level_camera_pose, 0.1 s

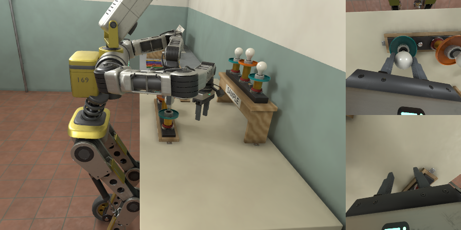R 161 495 1053, 0 100 0, -59 0 -81, 53. L 16 450 1098, 0 100 0, 15 0 99, 43. Base. Camera 618, 3 43 90, 100 -7 0
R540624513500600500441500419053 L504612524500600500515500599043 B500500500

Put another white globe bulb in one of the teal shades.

L504614524500600500515500599037
